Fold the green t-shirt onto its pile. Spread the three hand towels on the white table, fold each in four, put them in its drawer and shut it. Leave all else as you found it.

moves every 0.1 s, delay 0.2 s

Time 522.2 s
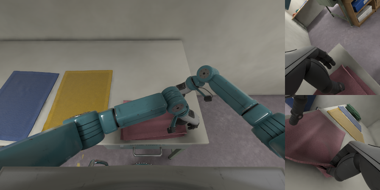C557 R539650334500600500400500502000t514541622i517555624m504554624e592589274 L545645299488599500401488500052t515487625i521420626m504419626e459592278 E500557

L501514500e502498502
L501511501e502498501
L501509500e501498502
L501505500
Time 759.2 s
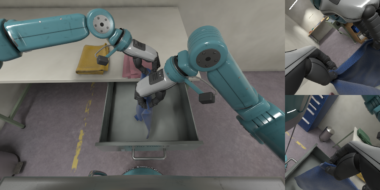C557 R505592299501600500400501499000t518542623i522557626m504555625e582586282 L504592331514599500401514498000t512456622i521446625m504443625e411543299 E500557

hold
hold
R500499500 L500499500
R500495500e502495500 L500495500e501502499
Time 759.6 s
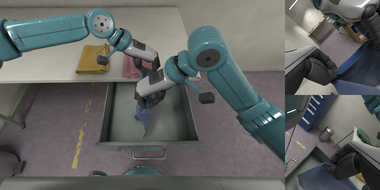C557 R505592299501600500400501499000t518542623i522557626m504555625e582586282 L504592331514599500401514498000t512456622i521446625m504443625e411543299 E500557

R500489500e504486500 L500489500e502504496
R500484500e506477499 L500483500e504502494
R500479499e506472498 L500478500e505498493
R500474499e505469499 L500474500e506493493
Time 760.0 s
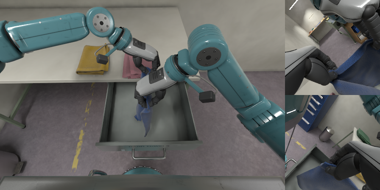C557 R505591299500600500400500499000t518542623i522557626m504555625e582585283 L504591331514599500401514499000t512456622i521446625m504443625e411545299 E500557

R500472500e504468500 L500473500e506489494
R500475500e504471498 L500475500e506487494
R500477500e503472497 L500477500501500501500e506486494
R500478500e503473496 L500478500e505485494
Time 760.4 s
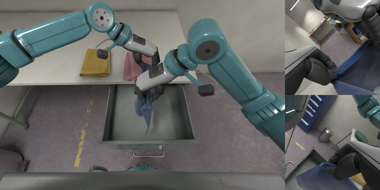C557 R505590303501600500400501499000t518542623i522557626m504555625e584581286 L504589335515599500401515499000t512456622i521446625m504443625e414552299 E500557

R500478500e503474496 L500478500e505485495
R500478500e502475497 L500478500e505485495
R500478500e502475497 L500479500e505485495
R500479500e502475497 L500479500e505484495
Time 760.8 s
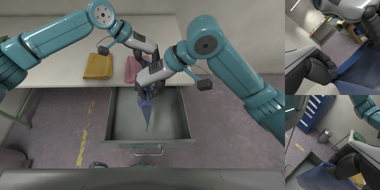C557 R505590306501600500400501499000t518542623i522557626m504555625e585579288 L504589338514599501401514499000t512456622i521446625m504443625e416555300 E500557

R500479500e502475497 L500480500e505484495
R500479500e502475497 L500479500e506484496
R500478500e502475498 L500478500e506484496
R500479500e502476497 L500479501e506485496
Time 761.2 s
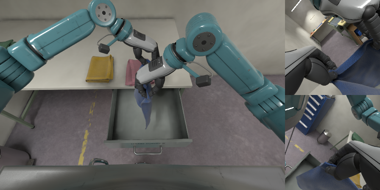C557 R505590308501600500400501499000t518542623i522557626m504555625e586577289 L504590340514599501401514499000t512456622i521446625m504443625e418557300 E500557

R500479500e502476497 L500480501e506485496
R500481500e503476497 L501481500e507486496
R500485500e503478496 L500485500499500500500e507489495
R500491500e503485497 L500491500e506495496
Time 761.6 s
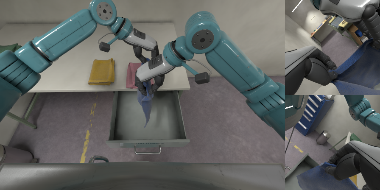C557 R505590310501600500400501499000t518542623i522557626m504555625e586577290 L504590342514599501401514499000t512456622i521446625m504443625e420561300 E500557

L500497500e504501498
Le502504499
hold
hold
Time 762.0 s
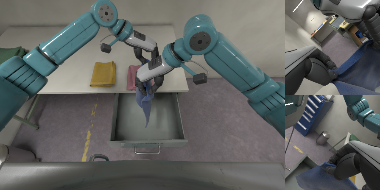C557 R505592312501600500400501499000t518542623i522557626m504555625e587576290 L504592343514599500401514499000t512456622i521446625m504443625e423565300 E500557

hold
hold
hold
hold
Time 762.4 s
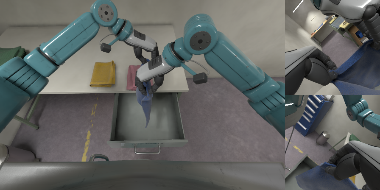C557 R505592311501600500400501499000t518542623i522557626m504555625e587576290 L504592343514599500401514498000t512456622i521446625m504443625e423565300 E500557

hold
hold
hold
hold
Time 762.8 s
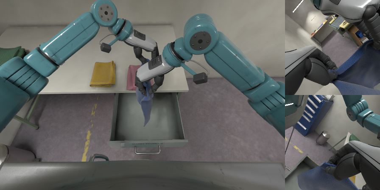C557 R505592311501600500400501499000t518542623i522557626m504555625e587576290 L504592343514599500401514498000t512456622i521446625m504443625e423565300 E500557

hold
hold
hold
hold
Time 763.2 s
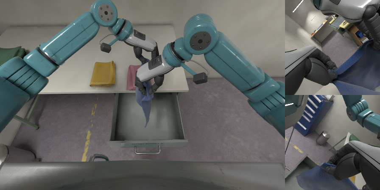C557 R505592311501600500400501499000t518542623i522557626m504555625e587576290 L504592343514599500401514498000t512456622i521446625m504443625e423565300 E500557

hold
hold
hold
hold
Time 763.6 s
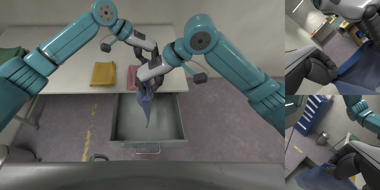C557 R505592311501600500400501499000t518542623i522557626m504555625e587576290 L504592343514599500401514498000t512456622i521446625m504443625e423565300 E500557

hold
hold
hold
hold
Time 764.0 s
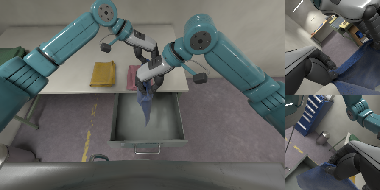C557 R505592311501600500400501499000t518542623i522557626m504555625e587576290 L504592343514599500401514498000t512456622i521446625m504443625e423565300 E500557

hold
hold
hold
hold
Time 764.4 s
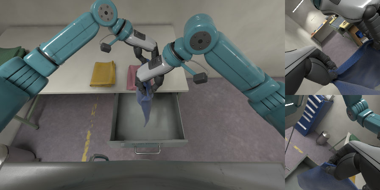C557 R505592311501600500400501499000t518542623i522557626m504555625e587576290 L504592343514599500401514498000t512456622i521446625m504443625e423565300 E500557

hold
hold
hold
R492497501500500501500 L492497501
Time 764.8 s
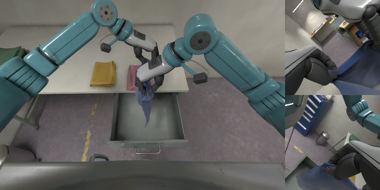C557 R505592311501600500400501499000t518542623i522557626m504555625e587576290 L504592343514599500401514498000t512456622i521446625m504443625e423565300 E500557

R484494502500500502500 L484494502500501499500
R477492502500500502500 L477492503
R474491502500500502500 L473491503500500498500
R471490503500501502500 L470490503
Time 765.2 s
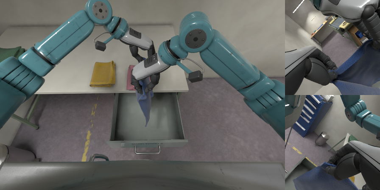C557 R500590312499600500400499498000t518542623i522557626m504555625e584576292 L500590344515599500401515499000t512456622i521446625m504443625e421565299 E500557

R469489503500501502500 L468489503500500499500
R467488503500500502500 L467489503
R465488503500500502500 L465489504500500499500
R465488503501500502500 L465488504
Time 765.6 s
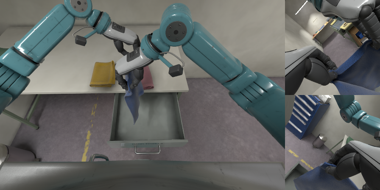C557 R488586313497600500400496499000t518542623i522557626m504555625e574574296 L487586345517599500401517499000t512456622i521446625m504443625e413564297 E500557

R466488503501500502500 L465488504500501499500
R468488504500500503500 L467489504500501499500
R470489503500500503500 L469490503500500499500
R473490503 L472490503500500499500
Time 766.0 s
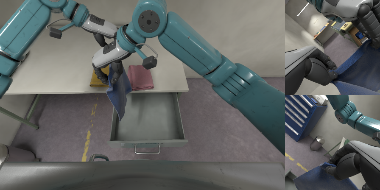C557 R473581315494600500400494499000t518542623i522557626m504555625e561570300 L473581347518598500402518499000t512456622i521446625m504443625e405562294 E500557

R476491502501500502500e483487504 L475491503500500499500e488492496
R480493502501500503500e491485505 L480493502
R485495502e497485505 L485495502500500499500
R492497500e499491503 L492497501
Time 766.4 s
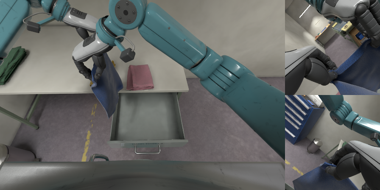C557 R462577316491600500400491499000t518542623i522557626m504555625e552565302 L461577348520598501402520499000t512456622i521446625m504443625e399559291 E500557

R498499500e501497501
hold
hold
hold
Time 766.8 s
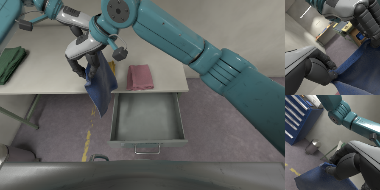C557 R459576316490599500401490499000t518542623i522557626m504555625e550561303 L458576348521598501402521499000t512456622i521446625m504443625e397558290 E500557

hold
B500501500
B500506500
B501515500
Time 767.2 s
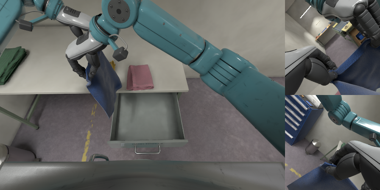C557 R459576316490599500401490499000t518542623i522557626m504555625e551561303 L458576348521598501402521499000t512456622i521446625m504443625e397558290 E500557

B501527500
B501538500
B502548499
L498500500 B502555499
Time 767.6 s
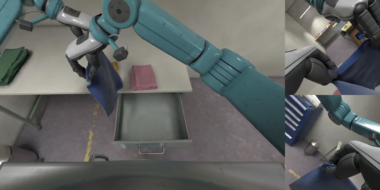C557 R459576316489599500401489499000t518542623i522557626m504555625e552561303 L458576348521598501402521499000t512456622i521446625m504443625e399558290 E500557

B502561500
B502564500
B502565500
B502563499
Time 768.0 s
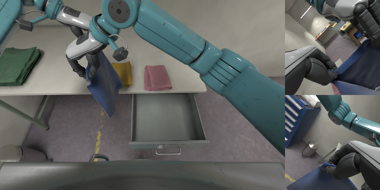C557 R459576316489599500401489499000t518542623i522557626m504555625e550561303 L458576348521598501402521499000t512456622i521446625m504443625e397558290 E500557

B502560499
B502555500
B502547500
B501538500
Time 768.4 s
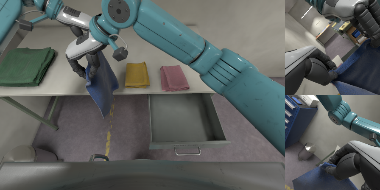C557 R459576316490599500401490499000t518542623i522557626m504555625e551561303 L458576348521598501402521499000t512456622i521446625m504443625e398558291 E500557

B501528500
B501516500
B501506500
B505504500
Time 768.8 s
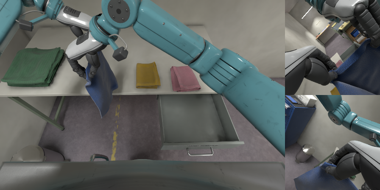C557 R459576316490599500401490499000t518542623i522557626m504555625e552561303 L458576348521598501402521499000t512456622i521446625m504443625e399558291 E500557

B512510500
B521518500
R496501503499500500500 B528525501
R497501502 B535531501
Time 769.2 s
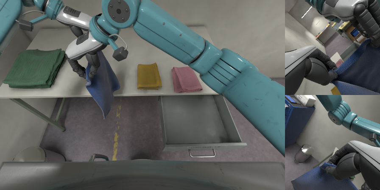C557 R459576316489599501401489499000t518542623i522557626m504555625e550561303 L458576348521598501402521499000t512456622i521446625m504443625e397558290 E500557

B540536501
B544539501
B547541501
B550543501
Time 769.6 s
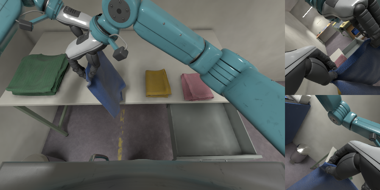C557 R459576316489599500401489499000t518542623i522557626m504555625e552561301 L458576348521598501402521499000t512456622i521446625m504443625e399558288 E500557

B551544501
B550543501
B548542501
B545539501
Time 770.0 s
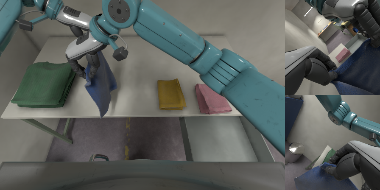C557 R459576316489599500401489499000t518542623i522557626m504555625e553561300 L458576348521598501402521499000t512456622i521446625m504443625e400558288 E500557

B540535501
B535531501
B529526500
B523519500
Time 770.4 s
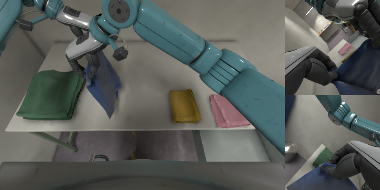C557 R459576316489599499401489499000t518542623i522557626m504555625e551561303 L458577348521598500402521499000t512456622i521446625m504443625e398558290 E500557

B515513500
B507506500
hold
hold
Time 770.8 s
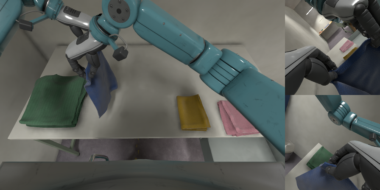C557 R459576316489599499401489499000t518542623i522557626m504555625e551561302 L458577348521598500402521499000t512456622i521446625m504443625e398558290 E500557

hold
hold
hold
hold
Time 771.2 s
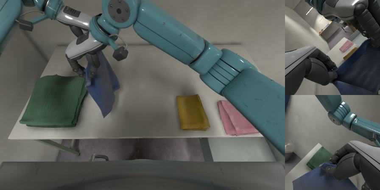C557 R459576316489599500401489499000t518542623i522557626m504555625e550561303 L458576348521598501402521499000t512456622i521446625m504443625e397558291 E500557

hold
hold
hold
hold
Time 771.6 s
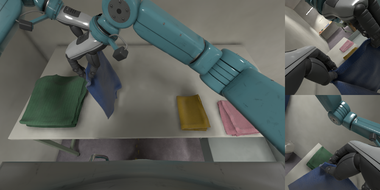C557 R459576316489599500401489499000t518542623i522557626m504555625e551561303 L458576348521598501402521499000t512456622i521446625m504443625e397558291 E500557

hold
hold
R500500500
hold
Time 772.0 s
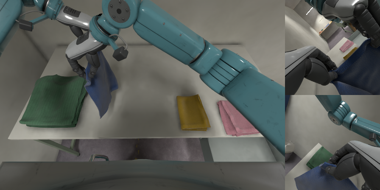C557 R459576316489599500401489499000t518542623i522557626m504555625e551561303 L458576348521598501402521499000t512456622i521446625m504443625e397558291 E500557

hold
hold
hold
hold
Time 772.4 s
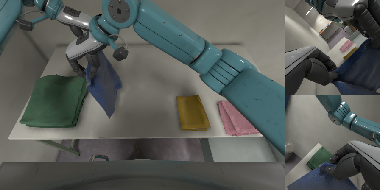C557 R459576316489599500401489499000t518542623i522557626m504555625e551561303 L458576348521598501402521499000t512456622i521446625m504443625e397558291 E500557

hold
R500502500 L500502500
R500507500e499510500 L500507500e504514501
R500515500e498520500 L500515500e507527503
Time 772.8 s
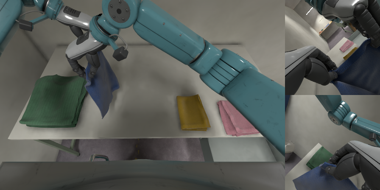C557 R459576316489599500401489499000t518542623i522557626m504555625e551561303 L458576348521598501402521499000t512456622i521446625m504443625e397558291 E500557

R500522500e498527501 L500523501e507533503
R500527501e499529500 L500528501e506534502
R500527500e499528501 L500527500e505532502
R500522500e499525502 L500522500e503528502
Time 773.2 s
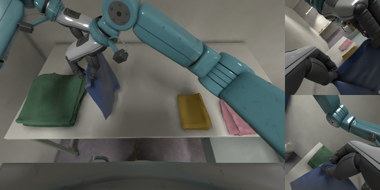C557 R459577315489599500401489499000t518542623i522557626m504555625e550562302 L458577347521598501402521499000t512456622i521446625m504443625e399561290 E500557

R500520500e499523503 L500520500e502526503
R500520500e499523503 L500520500e502526503
R500520500e499524503 L500520500e502526503
R500519500e499524503 L500519500e502526503
